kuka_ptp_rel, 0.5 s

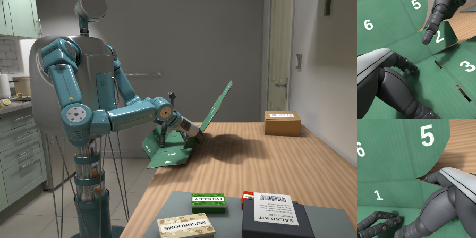R joints 31 38 -35 98 61 -53 64, 510 -133 926, -9 82 -57, 92 -16 -37, 84, tips 15 -3 124, 21 96 125, 4 96 125. L joints 27 11 -62 102 -11 -60 72, 441 -70 872, 18 -39 -90, -97 6 -23, 96, tips 16 10 123, 21 -102 125, 5 -101 125. Torso joints 361. Base. Camera 585 -1217 1230, -10 97 -21, 99 10 -4

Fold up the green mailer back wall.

R: PTP_REL {A1 -4.79, A2 0.43, A3 -0.60, A4 4.15, A5 -10.67, A6 5.60, A7 0.92}
R: GRIP(81.5)
L: PTP_REL {A1 2.64, A2 -0.37, A3 0.20, A4 -1.42, A5 6.81, A6 -2.59, A7 -1.04}
L: GRIP(95.9)
SET_torso({t1 0.9})
